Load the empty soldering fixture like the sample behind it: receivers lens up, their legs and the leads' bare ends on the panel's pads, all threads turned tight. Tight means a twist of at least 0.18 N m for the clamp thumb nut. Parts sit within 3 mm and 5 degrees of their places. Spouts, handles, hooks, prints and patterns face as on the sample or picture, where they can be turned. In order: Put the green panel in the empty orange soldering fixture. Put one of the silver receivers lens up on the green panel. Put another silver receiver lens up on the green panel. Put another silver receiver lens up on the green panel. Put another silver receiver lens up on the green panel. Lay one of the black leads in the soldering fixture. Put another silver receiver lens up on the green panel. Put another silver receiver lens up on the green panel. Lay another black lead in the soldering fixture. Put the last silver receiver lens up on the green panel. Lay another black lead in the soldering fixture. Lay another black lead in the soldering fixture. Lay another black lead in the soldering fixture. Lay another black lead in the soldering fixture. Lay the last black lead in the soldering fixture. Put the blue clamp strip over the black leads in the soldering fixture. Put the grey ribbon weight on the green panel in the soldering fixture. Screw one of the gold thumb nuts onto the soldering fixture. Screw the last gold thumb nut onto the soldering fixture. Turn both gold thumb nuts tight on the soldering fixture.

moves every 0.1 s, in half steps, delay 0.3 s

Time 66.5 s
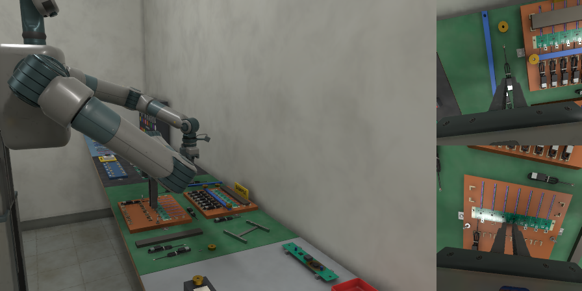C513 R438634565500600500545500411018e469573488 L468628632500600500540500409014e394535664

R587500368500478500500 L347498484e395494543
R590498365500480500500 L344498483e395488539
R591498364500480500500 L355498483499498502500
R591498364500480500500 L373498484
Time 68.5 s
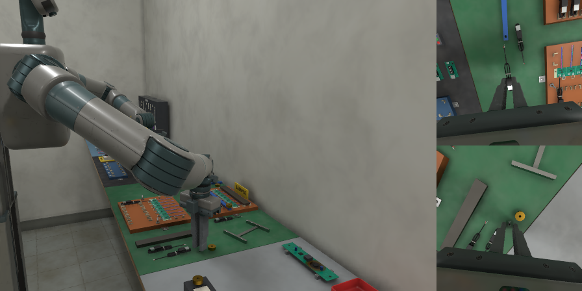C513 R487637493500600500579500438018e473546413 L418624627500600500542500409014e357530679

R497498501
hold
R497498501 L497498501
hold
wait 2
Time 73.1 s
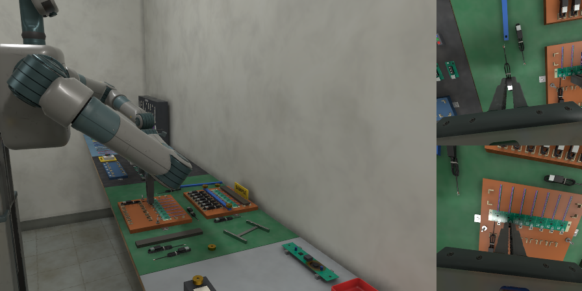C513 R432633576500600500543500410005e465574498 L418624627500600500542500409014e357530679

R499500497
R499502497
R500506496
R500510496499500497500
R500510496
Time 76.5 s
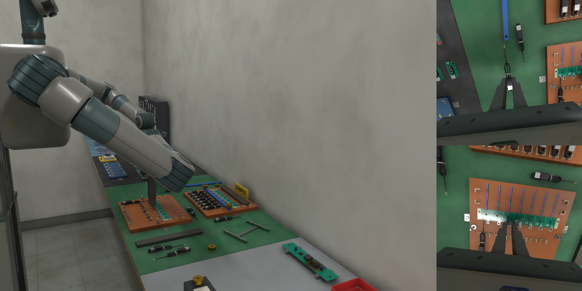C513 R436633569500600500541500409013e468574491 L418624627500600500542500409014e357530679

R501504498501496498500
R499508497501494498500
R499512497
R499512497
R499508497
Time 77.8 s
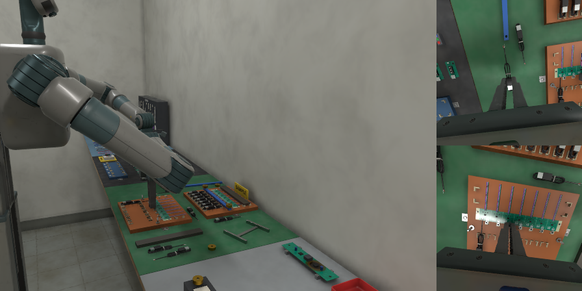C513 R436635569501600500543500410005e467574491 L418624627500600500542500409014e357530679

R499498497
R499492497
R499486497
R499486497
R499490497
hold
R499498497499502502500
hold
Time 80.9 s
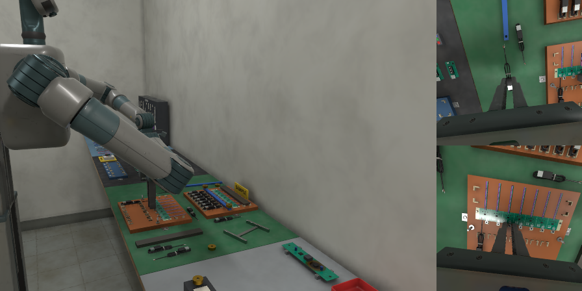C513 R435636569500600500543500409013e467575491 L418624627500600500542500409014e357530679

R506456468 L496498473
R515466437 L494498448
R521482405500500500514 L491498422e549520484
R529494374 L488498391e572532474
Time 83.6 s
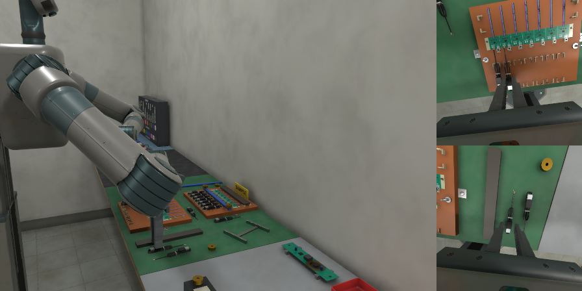C513 R454634493500600500543500410027e467555410 L412630570500600500542500409014e396556653

R499502502 L498502499501500498500
R500506500 L498508499
R500512500 L498514499501500496500
R498514499 L498520499
R497514501 L498520499
R499510502 L498514499
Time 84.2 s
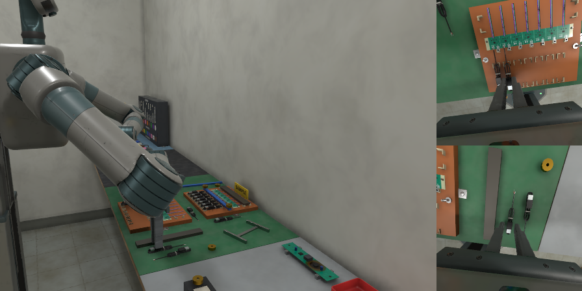C513 R454635493500600500543500410027e466556411 L412631570500600500542500409014e396557653

hold
R500502500501500498473 L497502501500500500510
L497500501500500500504
hold
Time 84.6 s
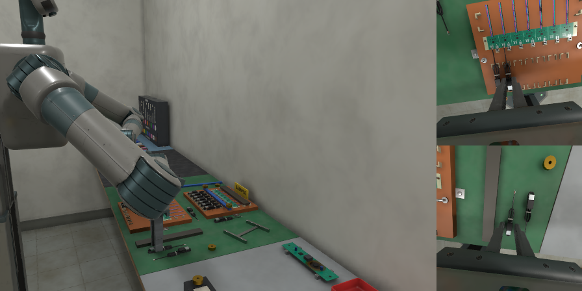C513 R454637493500600500543500410027e466557411 L412634570501600501542500409014e395559652

hold
R498496499
R498486499 L498486499
R497470501 L501474503
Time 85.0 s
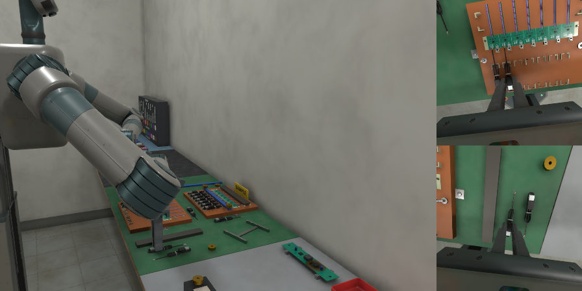C513 R454638494500600500543500410014e466557411 L412634570501600501542500409018e395559653

R494448504 L508464514
R491434514 L518466531500500500509e499458525
R480442529 L536476557e484448541
R470462551 L556488582500498500500e469440552
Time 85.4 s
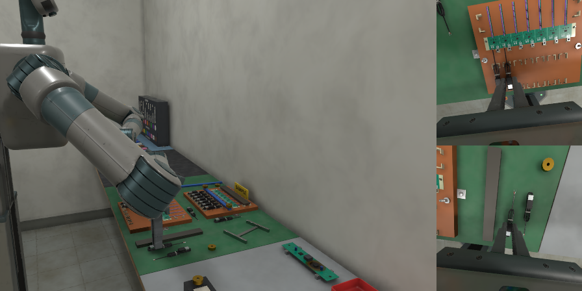C513 R454635494500600500543500410014e466556411 L413631571501600500542500409018e395558653

R454482575 L574496608e454440557
R441492597 L586498623e453438555
R430496616 L589498631e457444546
R424498625 L590498633e465450536
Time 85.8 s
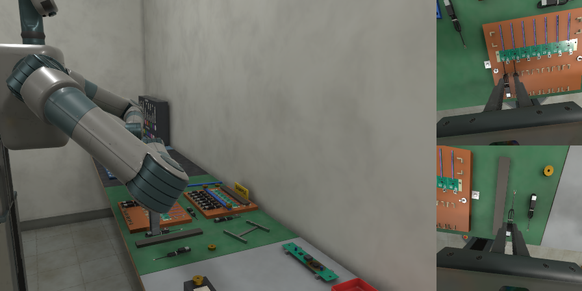C513 R449626501500600500543500410014e471558420 L422628584501600501543500410027e391547661

R426498621500502500500e513540666 L588498628500498500500e475458527
R432498609e515518651 L584500622e485468516
R445500586e510506619 L569508599e495482507
R459506563e507498588 L554518577
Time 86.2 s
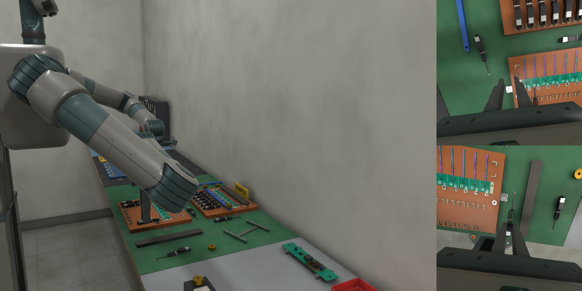C513 R439625520500600500543500410014e473567440 L436628604501600500543500410027e385540667

R473516537e510490553 L532530544
R486524520e507490526 L516532521
R493520506 L505524504
hold
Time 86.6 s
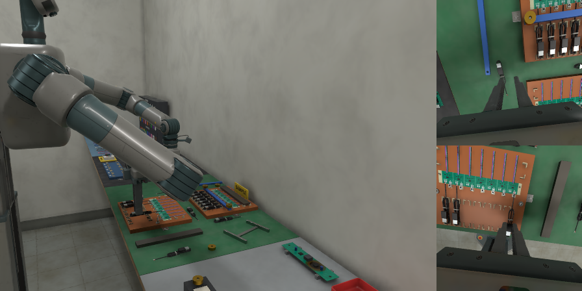C513 R429627536501600500543499410014e475569466 L449631623500600500544500410027e383536669

hold
L498498499500500500500
hold
hold
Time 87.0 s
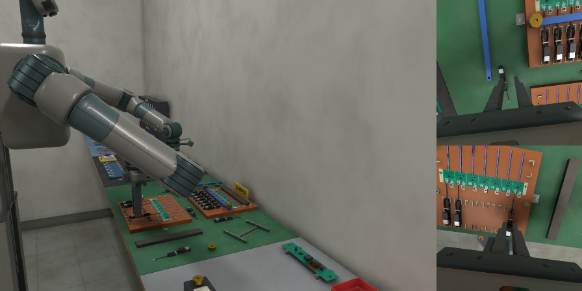C513 R428629537500600500543500409014e475569467 L450634623501600500544500410027e384537669

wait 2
R500498496
L500498496
R501498496
hold
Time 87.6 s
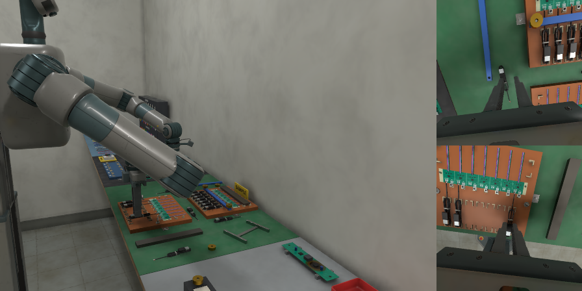C513 R428629537500600500543500410014e475569467 L450634624500600500544500410027e383537669

hold
R499500497
hold
R499502497 L500496500
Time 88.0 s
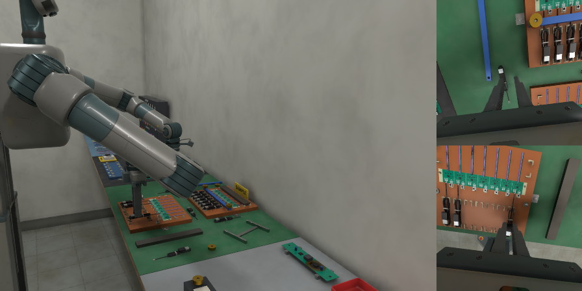C513 R429629536500600500543500410014e476569467 L450634623500600500544500410027e384537669

R499504497502500501500 L500492504500498500500
R498510499 L502490511500496500500
R498518499504500501500 L502492522500492500500
R498520499 L503498525500490500500
R499516497503500499500 L502502522500492500500
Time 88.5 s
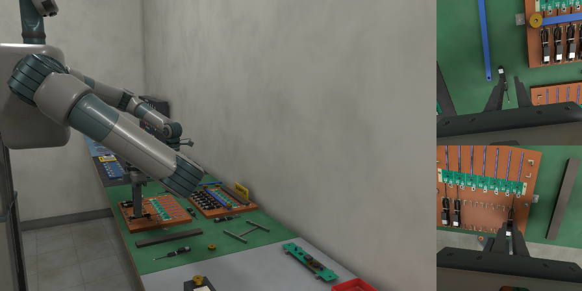C513 R429630536500600500543500410014e475569466 L450634624500600500544500410027e384537669

R499510497 L502504511500494500500
L500502504
R498502499500500500510
R498500499500500500504
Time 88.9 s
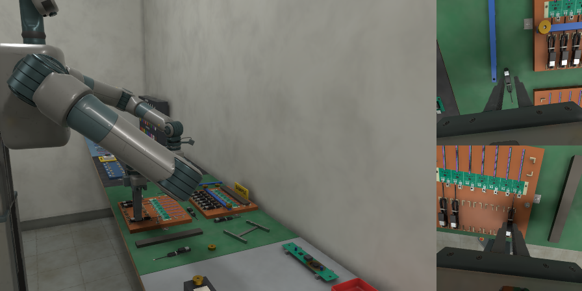C513 R429633537500600502543502410014e474570464 L451634628500600500548500412027e382537670

hold
hold
R501492498
R501480498
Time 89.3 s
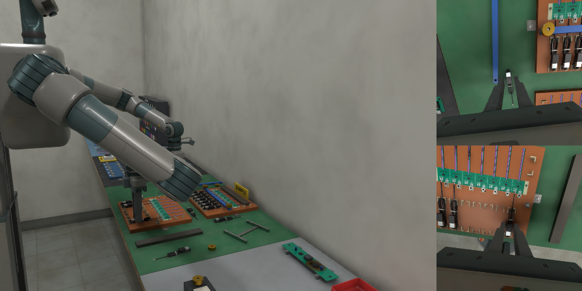C513 R429634537500600502543502410018e474571464 L451634629500600500550500413027e382537670

R509468499
R521464502
R545470505500500500509
R576482510
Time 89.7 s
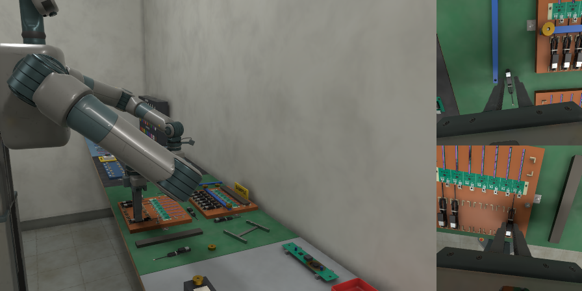C513 R429633537500600502543502410018e474570465 L451634629500600500550500413027e382537670

R608492516
R634498519498498499500e533444474
R650498521
R659498522 L498498499
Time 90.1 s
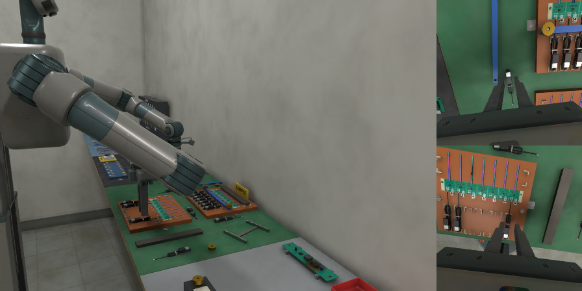C513 R436628538500600502543502410027e478565463 L451634629500600500550500413027e382537670

R660498523500500500500
R660498523
R657496522
R648498521
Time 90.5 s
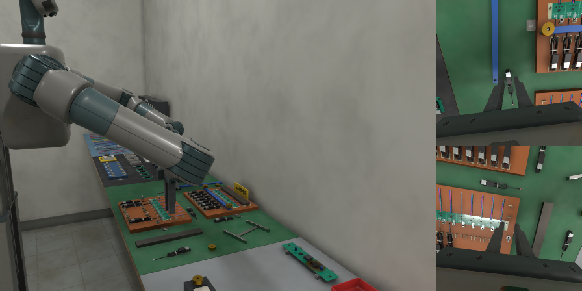C513 R461628542500600501544501410027e483556459 L451634629500600500550500413027e382537670

R626504518
R599516515499498497500
R567526511
R536536505
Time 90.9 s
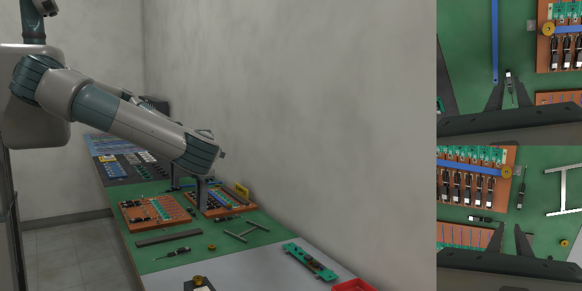C513 R492628546499600500543501410027e486549463 L451634629500600500550500413027e382537670

R515532501
hold
hold
hold
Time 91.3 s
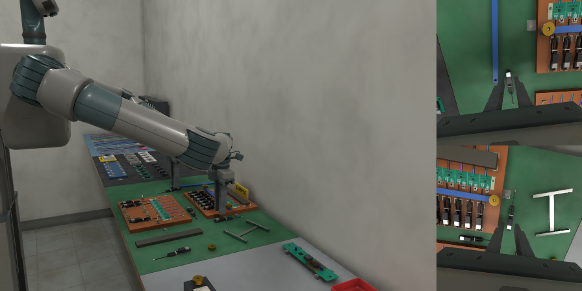C513 R504632548499600500544500410027e486550466 L451634629500600500550500413027e382537670

hold
R498502499 L499502497
R500506500 L499506497
R501512498 L499512497
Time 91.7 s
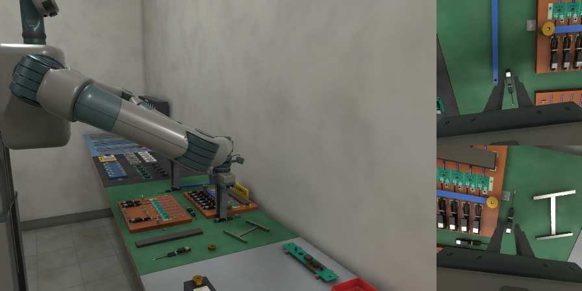C513 R505634548500600500544500410027e486551467 L451634629500600500550500413027e382537670

R501514498 L498516499
R499514497 L499514497
R498510499 L499510497502500501500
hold
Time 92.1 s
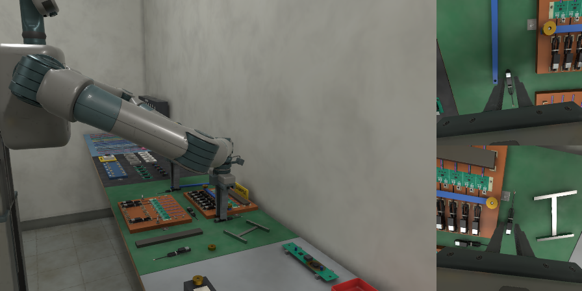C513 R505636548500600500544500410027e485551467 L451636629500600500550500413027e382538669

R498502499503500499473 L498500499500500500473
L498498499500500500500
hold
hold
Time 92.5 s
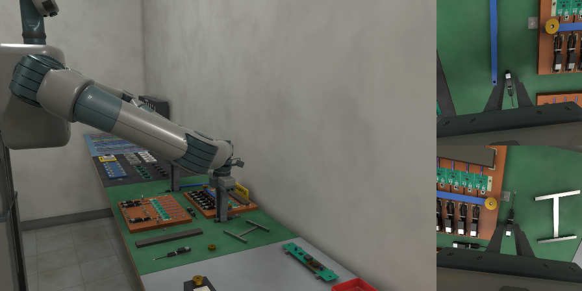C513 R505638549500600500544500410022e485552468 L451638628500600500550500413027e383539669

R499496497 L501496498
R499486497 L501486498
R497470497 L499472497500502500500
R495446492 L496454494500508500500
R489430485 L492444488500518500500
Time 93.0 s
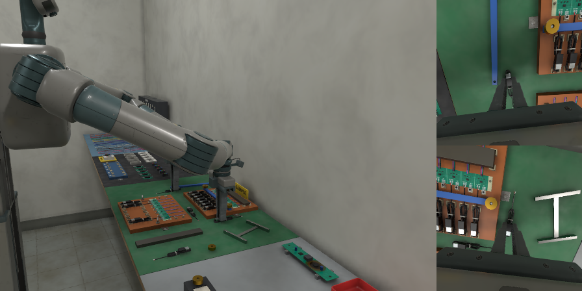C513 R505638549500600501544500410014e485552467 L451638629500600500550500413014e383539669

R474434467499502502500e514466465 L485454477500538500500
R455454444 L481472467500560500500
R433476417 L473490453499582502500e517488496
R419490394 L468494438500596500500e522488493
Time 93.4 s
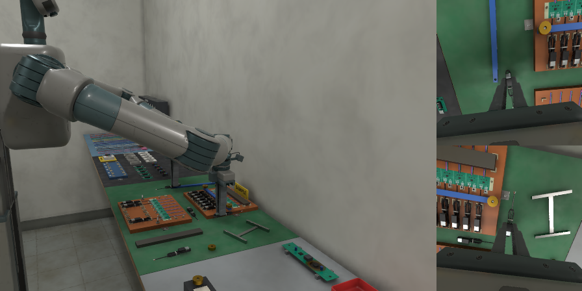C513 R504630548501600501544500410014e486549464 L450632628500600500546500411014e382536670

R407496379 L462496425500604500500e525492490
R402498375499502502500 L456498419500606500500e528496487
R408500388 L455498416499606502500e534496485
R421500405 L453498416499606502500e537498482
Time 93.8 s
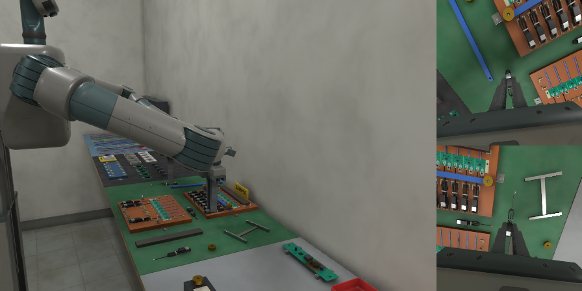C513 R492624532501600501544500410014e485546445 L446628619500600500494500400014e384532670

R443500431 L453500416499606502500e543498478
R462500453 L453500416499608502500e545498477
R480500475 L453500416500608500500e552496471
L452498417498608499500e556492466
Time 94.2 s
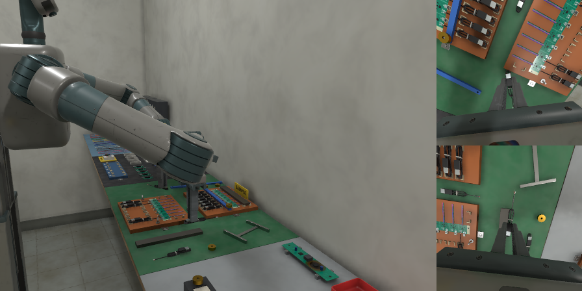C513 R478624515500600501543501410014e481546430 L439628606500600501441500420014e388532668

L451498415497606501500
L451498415499606502500
L453498416499606502500
L454498418500606500500e572496440
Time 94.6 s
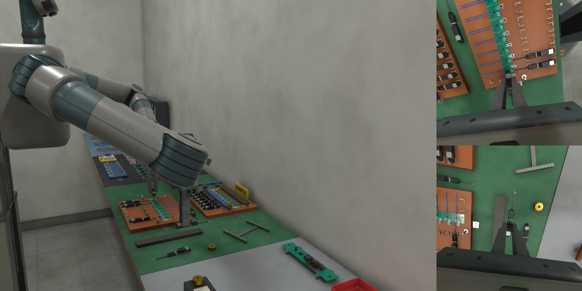C513 R474624509500600500543500410014e479546425 L431628591501600500403501474014e397531663

L457498423500606500500e574488436
L460498431500604500500e572482435
L468498445499594502500
L473500458499578502500
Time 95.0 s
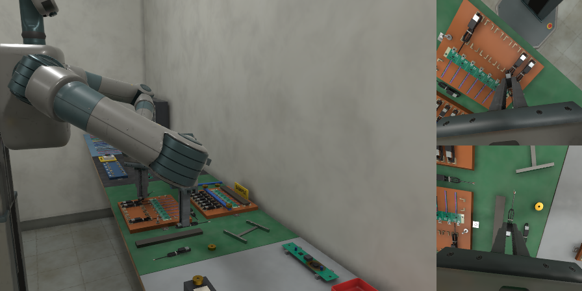C513 R474624509500600500543500410014e479546425 L423628576500600500408500538014e409531654

L482504474499554502500
L489508485500532500500
L492506493500514500500
hold
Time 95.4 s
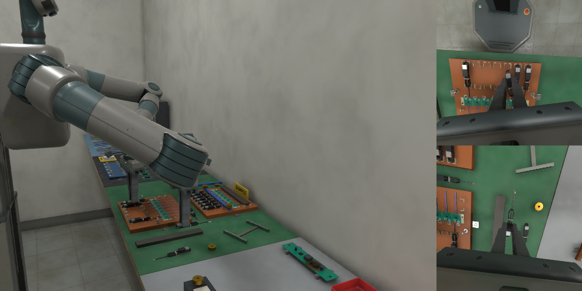C513 R474624509500600500543500410014e479546425 L417628565500600500445500583014e420528644

hold
hold
hold
hold
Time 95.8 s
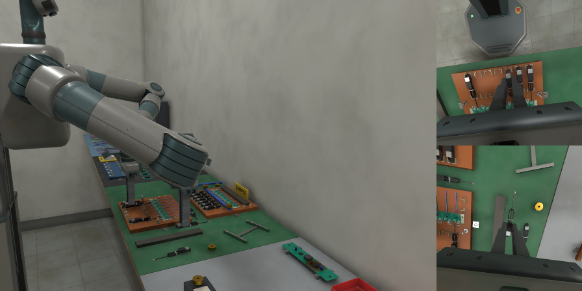C513 R474624509500600500543500410014e479546425 L416629563500600500457500590014e423529641

R497498503 L497500501
L497500503
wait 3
L497504501
R497498501 L499508502501502498500
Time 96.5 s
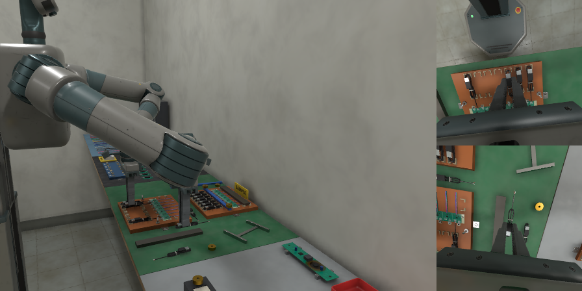C513 R474624509500600500543500410014e479546425 L416629564500600500457500590014e423529641

L499516502
L498520499503500499500
L498518499
L498514499
hold
